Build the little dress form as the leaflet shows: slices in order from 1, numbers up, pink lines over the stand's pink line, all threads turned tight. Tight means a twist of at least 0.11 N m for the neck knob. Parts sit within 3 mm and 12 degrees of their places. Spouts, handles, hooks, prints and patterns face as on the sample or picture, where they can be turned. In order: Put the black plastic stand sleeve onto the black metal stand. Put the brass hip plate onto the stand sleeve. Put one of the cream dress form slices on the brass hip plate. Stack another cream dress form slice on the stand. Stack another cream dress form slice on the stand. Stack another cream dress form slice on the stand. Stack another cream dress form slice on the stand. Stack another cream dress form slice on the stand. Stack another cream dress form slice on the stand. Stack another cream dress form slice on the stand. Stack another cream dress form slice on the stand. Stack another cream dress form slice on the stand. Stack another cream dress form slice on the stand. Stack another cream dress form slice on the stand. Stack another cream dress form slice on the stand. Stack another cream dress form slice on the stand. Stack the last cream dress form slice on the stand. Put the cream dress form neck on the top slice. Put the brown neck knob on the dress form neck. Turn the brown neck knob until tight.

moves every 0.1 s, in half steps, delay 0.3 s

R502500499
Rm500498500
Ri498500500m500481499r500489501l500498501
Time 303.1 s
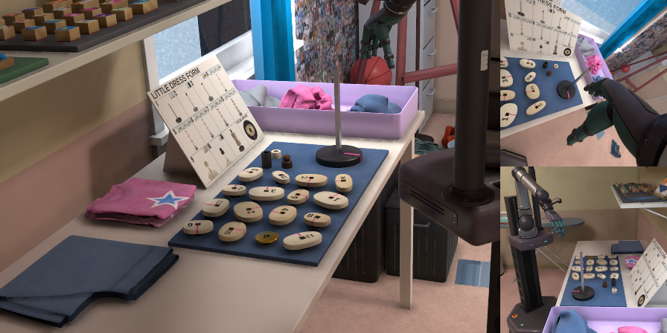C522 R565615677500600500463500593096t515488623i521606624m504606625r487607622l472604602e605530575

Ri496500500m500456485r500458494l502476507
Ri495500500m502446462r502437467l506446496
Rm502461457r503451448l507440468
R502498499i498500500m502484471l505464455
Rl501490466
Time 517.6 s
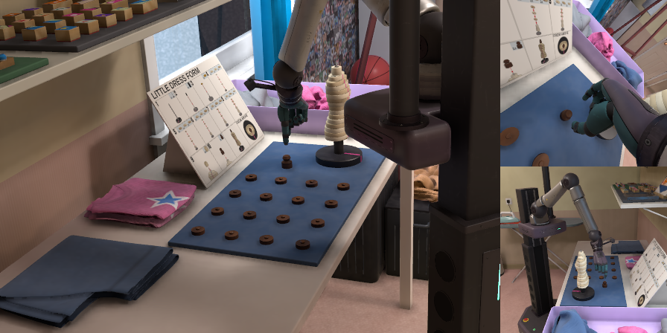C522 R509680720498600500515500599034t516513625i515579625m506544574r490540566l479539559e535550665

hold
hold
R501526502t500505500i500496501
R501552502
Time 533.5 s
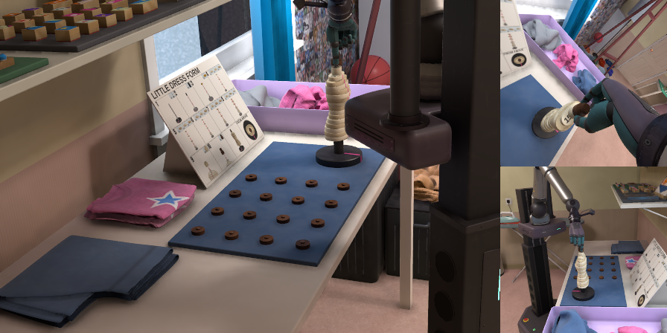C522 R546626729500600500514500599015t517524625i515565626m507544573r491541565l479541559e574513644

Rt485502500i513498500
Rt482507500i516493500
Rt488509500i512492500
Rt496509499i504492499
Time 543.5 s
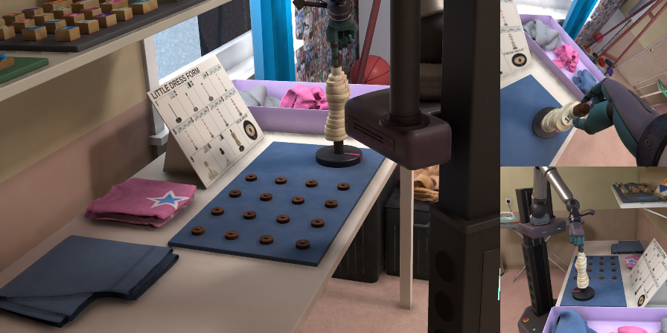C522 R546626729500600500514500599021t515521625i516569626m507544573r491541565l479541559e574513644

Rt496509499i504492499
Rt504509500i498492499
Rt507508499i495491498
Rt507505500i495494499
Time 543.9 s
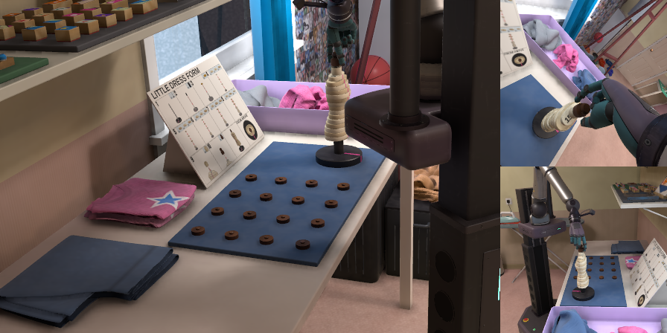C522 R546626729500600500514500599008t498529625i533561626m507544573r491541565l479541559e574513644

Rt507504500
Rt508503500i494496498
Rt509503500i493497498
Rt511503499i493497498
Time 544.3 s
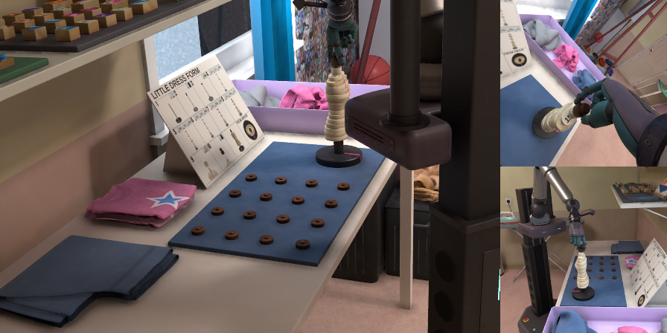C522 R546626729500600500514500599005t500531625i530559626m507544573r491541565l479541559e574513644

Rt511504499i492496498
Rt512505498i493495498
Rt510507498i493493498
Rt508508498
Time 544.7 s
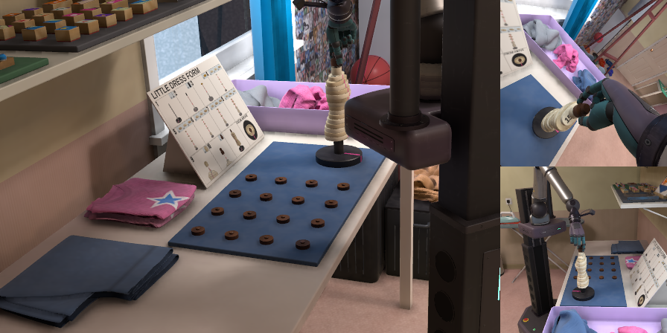C522 R546626729500600500514500599012t508527625i522564626m507544573r491541565l479541559e574513644

Rt504499500i498501500
Rt502496500i499504500
Rt501495500i499504500
Rt496497500i503503500
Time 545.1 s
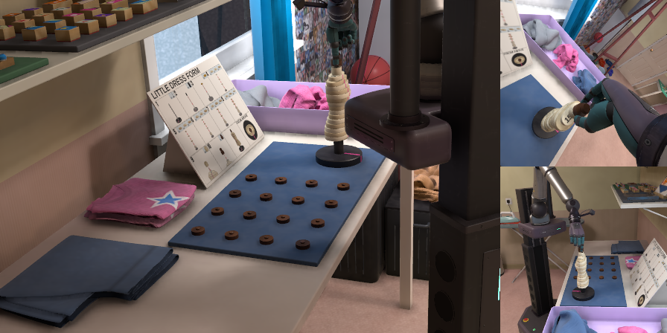C522 R546626729500600500514500599015t516525625i515566626m507544573r491541565l479541559e574513644

Rt489500500i511500500
Rt483505500i516495500
Rt484508500i515492500
Rt492509499i507492499
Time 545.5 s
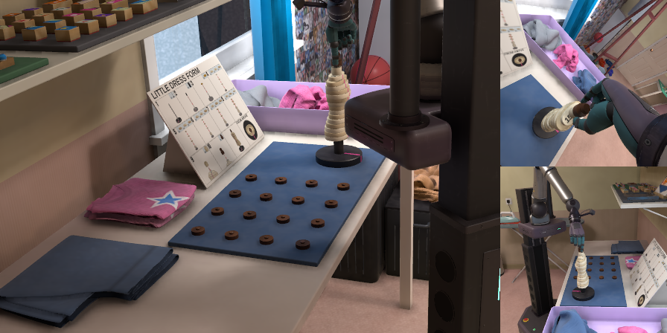C522 R546626729500600500514500599021t512521625i519569626m507544573r491541565l479541559e574513644

Rt501509499i499492498
Rt506509499i494491498
Rt508505500
Ri496495499
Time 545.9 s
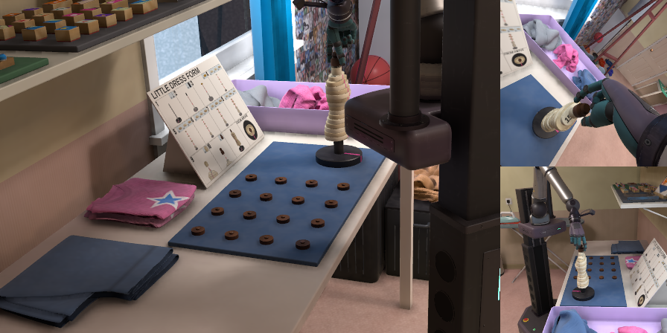C522 R546626729500600500514500599006t498531624i532560625m507544573r491541565l479541559e574513644

Rt508503500i496496498
Rt508503500i494496498
Rt510503499i493497498
Rt511504499i492496498
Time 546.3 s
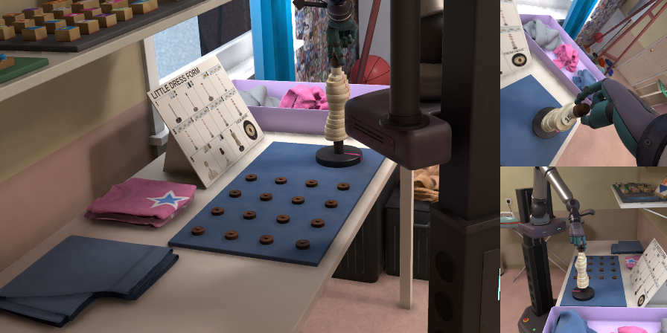C522 R546626729500600500514500599006t501530625i529559626m507544573r491541565l479541559e574513644

Rt511505498i492495498
Rt511506498i493494498
Rt509507498
Rt505500500i497500500
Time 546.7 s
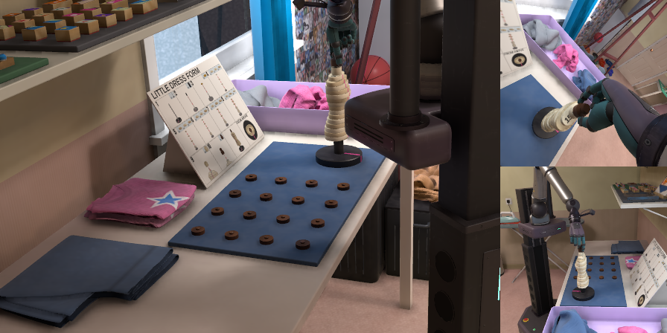C522 R546626729500600500514500599013t509526625i520564626m507544573r491541565l479541559e574513644

Rt503498500i499502500
Rt502496500i499504500
Rt499496500i501503500
Rt491498500i507501500
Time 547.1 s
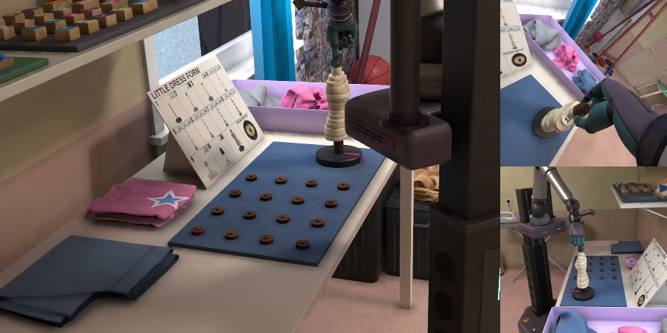C522 R546626729500600500514500599017t517524625i515567626m507544573r491541565l479541559e574513644

Rt484503500i514497500
Rt483508500i516493500
Rt489509500i510492500
Rt498509500i503492499
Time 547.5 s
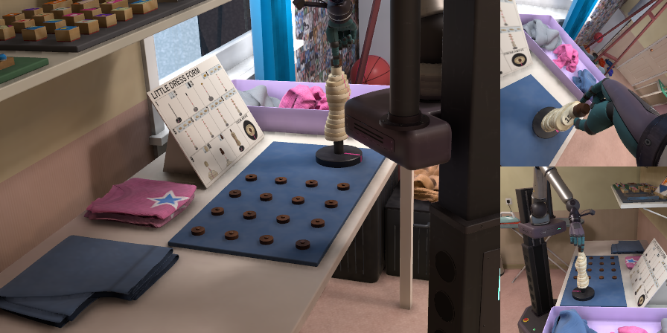C522 R546626729500600500514500599020t508521625i523568626m507544573r491541565l479541559e574513644

Rt504509499i496491498
Rt507509499i494492498
Rt507505500i495495499
Rt508504500
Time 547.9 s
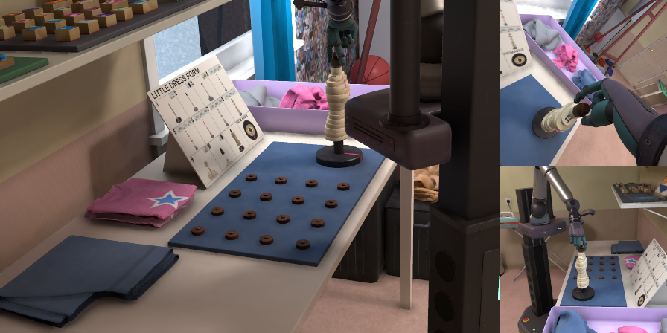C522 R546626729500600500514500599005t499532625i532558625m507544573r491541565l479541559e574513644

Rt509503500i495496498
Rt510503499i494496498
Rt510504499i492497498
Rt511504499i492496498
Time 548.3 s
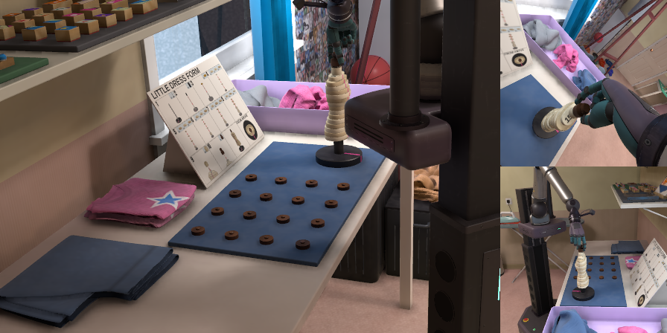C522 R546626729500600500514500599007t502530625i529560626m507544573r491541565l479541559e574513644

Rt511506499i492495498
Rt510507498i494493498
Rt508508498
Rt504499500i499501500
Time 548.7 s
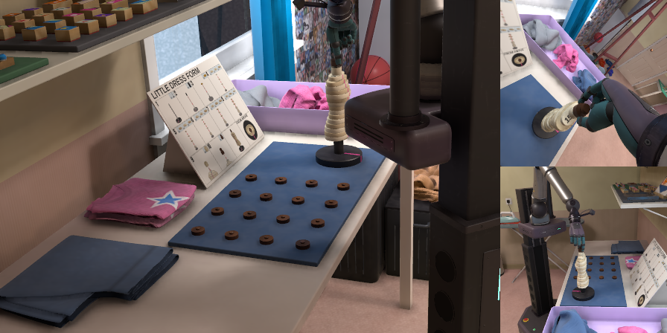C522 R546626729500600500514500599014t511526625i519565626m507544573r491541565l479541559e574513644

Rt502496500i499504500
Rt500495500i499504500
R502500499t494497500i504503500
Rt487501500i512499500
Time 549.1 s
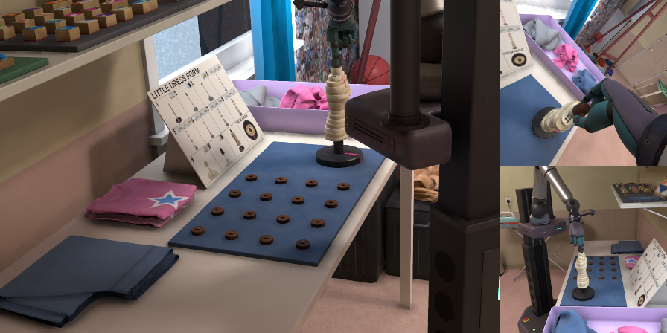C522 R546626729500600500514500599017t517524625i515567626m507544573r491541565l479541559e574513644

Rt483506500i517494500
Rt485508499i513492499
Rt494509499i505492499
Rt502509500i498492499
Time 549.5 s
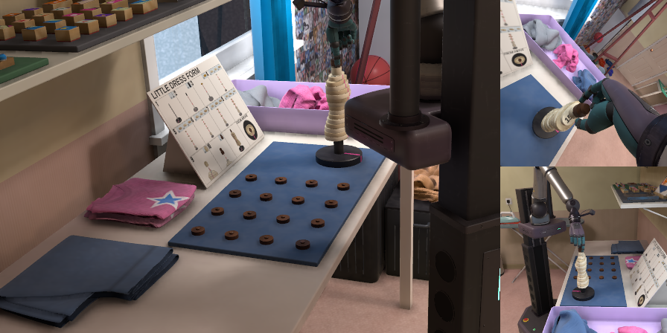C522 R546626729500600500514500599018t504523625i527567626m507544573r491541565l479541559e574513644

Rt507509500i495491499
Rt507505500
Rt507504500i496495499
Rt508503500i495496498
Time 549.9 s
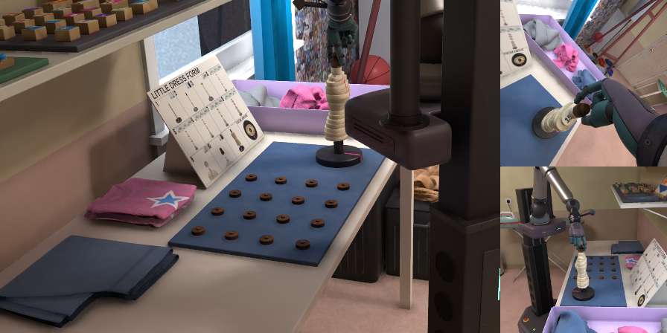C522 R546626729500600500514500599004t499532625i531558626m507544573r491541565l479541559e574513644

Rt509503500i493497498
Rt511503499i493497498
Rt511504499i492496498
Rt512505498i493495498
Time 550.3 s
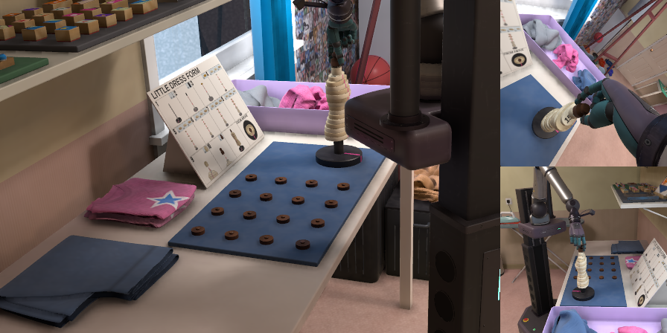C522 R546626729500600500514500599008t502529625i527561626m507544573r491541565l479541559e574513644

Rt511507498i493494498
Rt509508498
Rt505500500i497501500
Rt503497500i499503500
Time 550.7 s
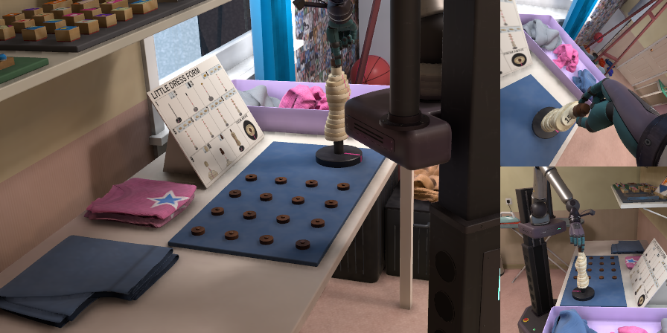C522 R546627729500600500514500599014t513525625i518565626m507544573r491541565l479541559e574513644

Rt502496500i499504500
Rt497497500i502503500
Rt489499500i509501500
Rt483504500i515496500
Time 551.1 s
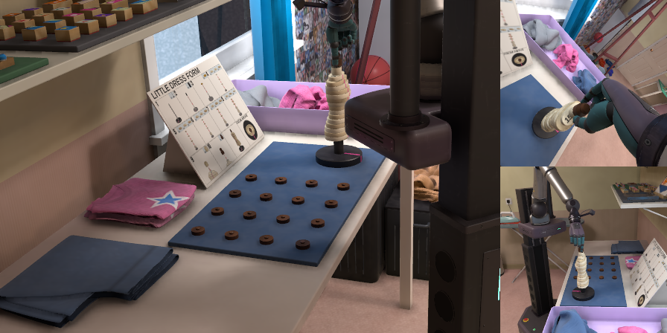C522 R546627729500600500514500599019t518522625i515568626m507544573r491541565l479541559e574513644

Rt483508500i515493500
Rt491509499i509492499
Rt500509500i501492499
Rt506509499i496491498
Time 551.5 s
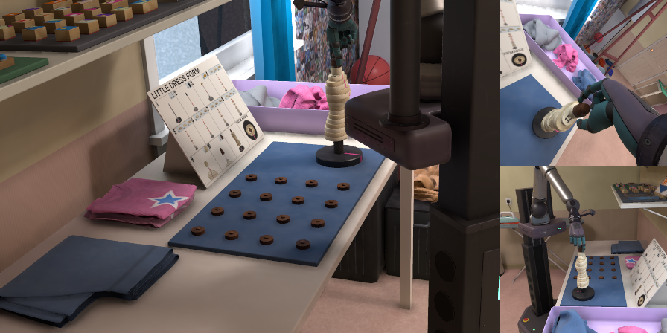C522 R546627729500600500514500599016t500524625i530566626m507544573r491541565l479541559e574513644

Rt507508499i494492498
Rt507505500i495495499
Rt507503500i495496499
Rt509503500i495496498
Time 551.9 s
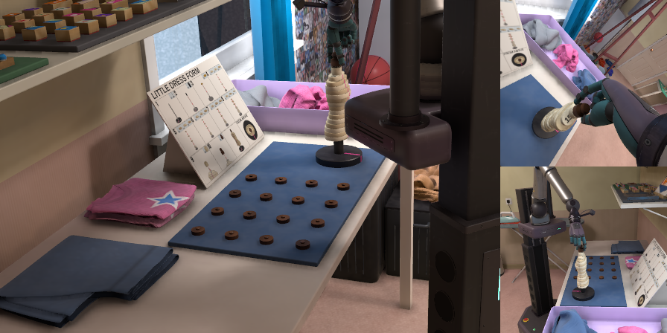C522 R546627729500600500515500599004t500532624i531558625m507544573r491541565l479541559e574513644

Rt510503499i494496498
Rt511504499i493496498
Rt511505498i492496498
Rt511506498i492495498
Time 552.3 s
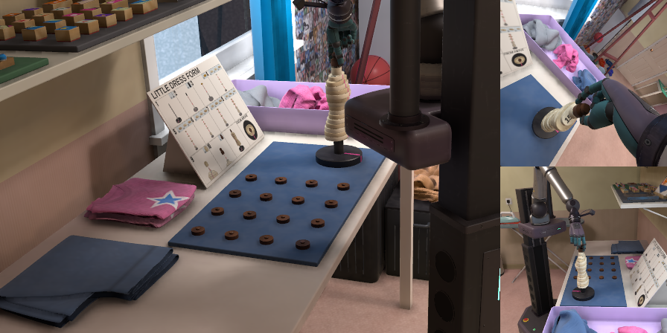C522 R546627729500600500514500599009t504528625i527561626m507544573r491541565l479541559e574513644

Rt510507498
R501498497i497493498
Rt503499500i498502500
Rt502496500i499505500
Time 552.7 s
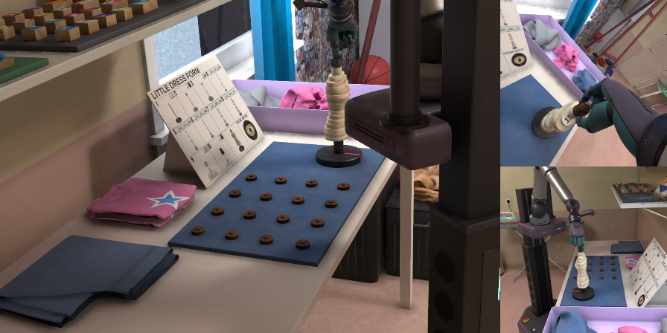C522 R546627729500600500514500599015t514525625i516565626m507544573r491541565l479541559e574513644

Rt500496500
Rt493497500i506502500
Rt485502500i513498500
Rt482507500i516494500
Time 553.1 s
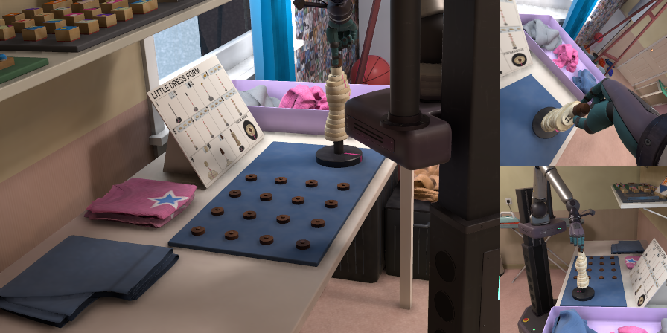C522 R546627729500600500514500599020t517522625i515569626m507544573r491541565l479541559e574513644

Rt488509500i512492500
Rt496509500i504492500
Rt504509500i497491499
Rt507509499i494491498
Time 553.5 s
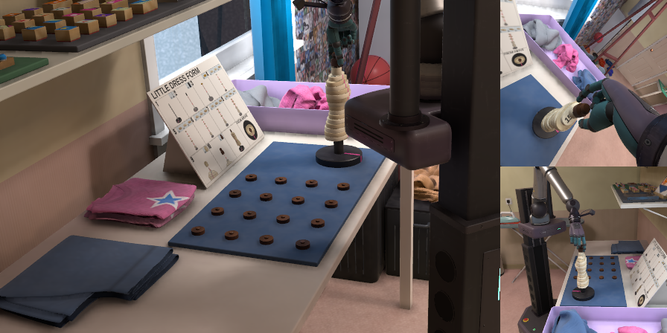C522 R546627729500600500514500599013t498526625i532564626m507544573r491541565l479541559e574513644

Rt507505500i495494498
Rt507504500i496495498
Rt508503500i495496498
Rt510503499i494496498
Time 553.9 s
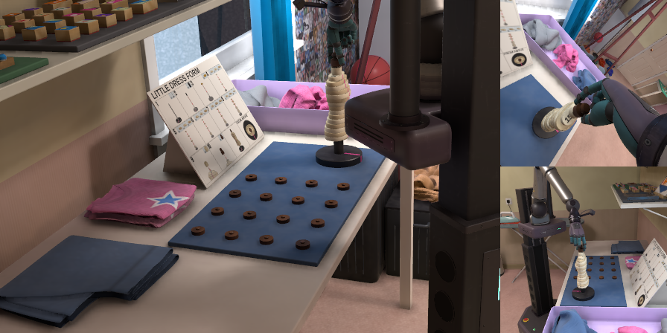C522 R546627729500600500514500599004t500532625i530559626m507544573r491541565l479541559e574513644

Rt511503499i493497498
Rt511504499i492496498
Rt511505499i492495498
Rt510507498i493493498
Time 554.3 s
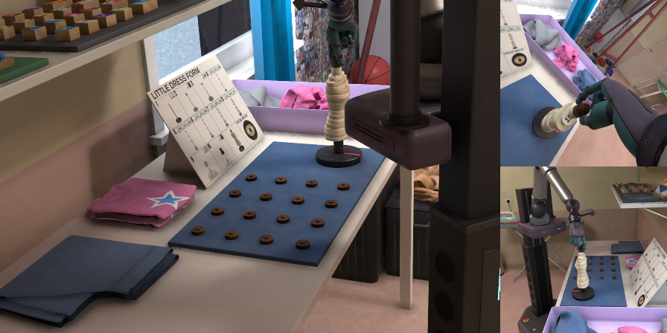C522 R546627729500600500514500599010t505528625i525562626m507544573r491541565l479541559e574513644

Rt509508498
Rt505499500i498501500
Rt502496500i499504500
Rt501495500
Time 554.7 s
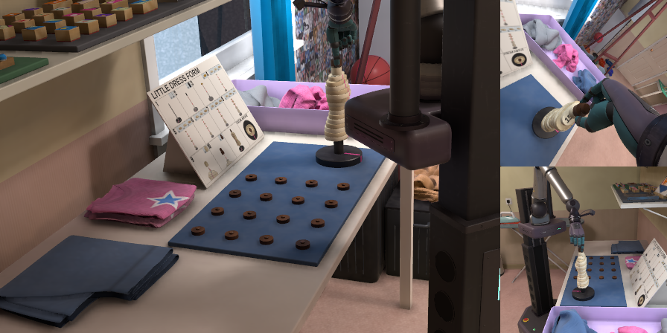C522 R546627729500600500514500599015t515525625i515565626m507544573r491541565l479541559e574513644

Rt496497500i503503500
Rt488500500i510500500
Rt483505500i516495500
Rt484508499i515492499
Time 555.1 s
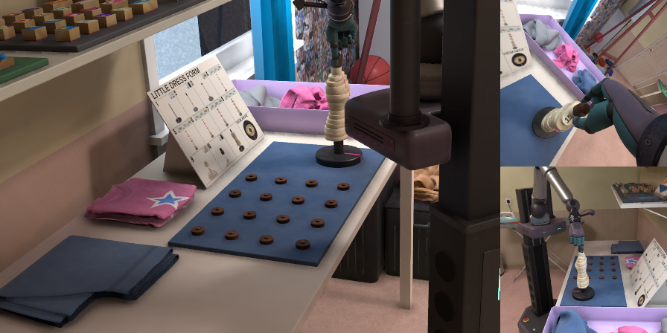C522 R546627729500600500514500599021t516521625i515569626m507544573r491541565l479541559e574513644

Rt492509499i507492499
Rt501509500i500492499
Rt506509500i495491499
Rt508506500i495493499
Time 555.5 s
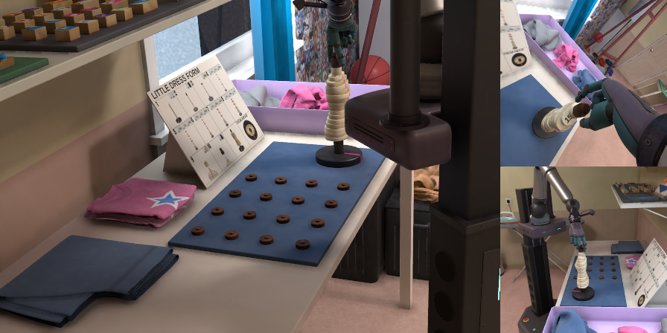C522 R546627729500600500514500599010t497528625i533562625m507544573r491541565l479541559e574513644

Ri495495499
Rt507503500i495496498
Rt508503500i494496498
Rt510503499i493497498
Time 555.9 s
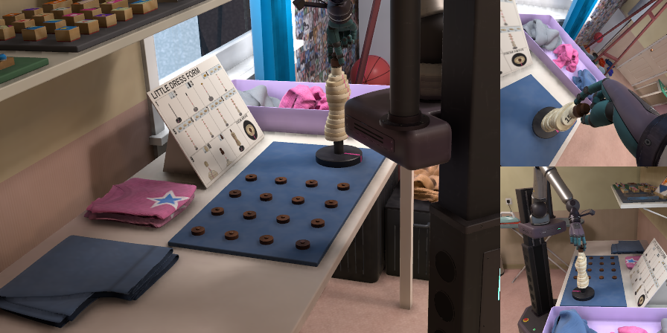C522 R546626729500600500514500599005t501531625i530559626m507544573r491541565l479541559e574513644

Rt511504499i492496498
Rt511505498i492495498
Rt510506498i493494498
Rt509507498
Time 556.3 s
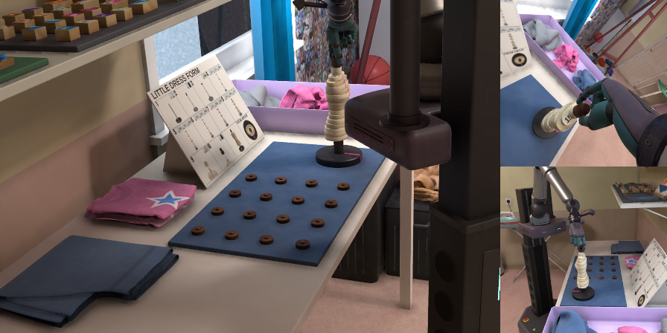C522 R546627729500600500514500599012t507527625i523563626m507544573r491541565l479541559e574513644

Rt505500500i497500500
Rt503498500i499503500
Rt502496500i499505500
Rt499496500i501503500
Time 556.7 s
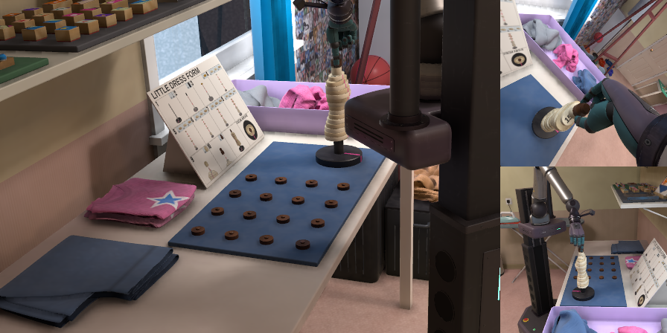C522 R546627729500600500514500599015t516525625i515565626m507544573r491541565l479541559e574513644

Rt491498500i507501500
Rt484503500i514497500
Rt483508500i516493500
Rt489509499i510492499
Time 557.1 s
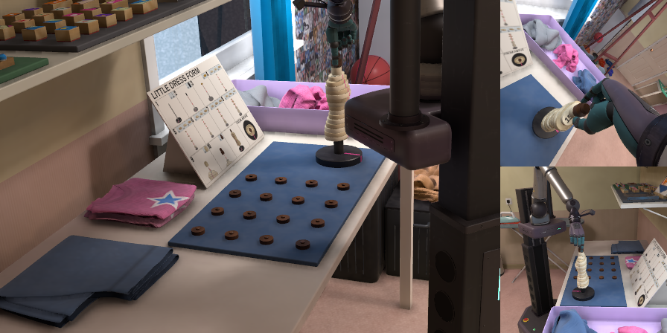C522 R546627729500600500514500599021t514521625i517569626m507544573r491541565l479541559e574513644

Rt498509500i503492499
Rt504509500i496491499
Rt507509499i495491498
Rt507505500i495494499
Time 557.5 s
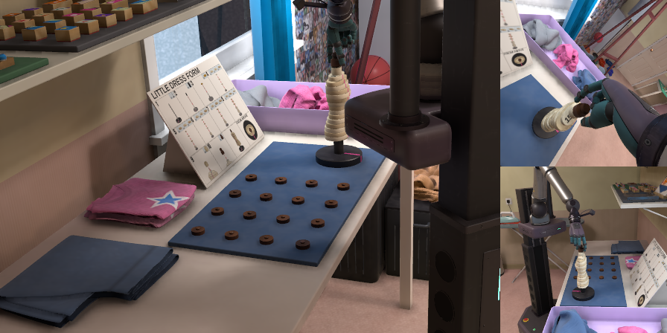C522 R546627729500600500514500599008t498530625i533561626m507544573r491541565l479541559e574513644

Rt507504500i495495498
Rt508503500i495496498
Rt509503499i494496498
Rt510503499i494496498
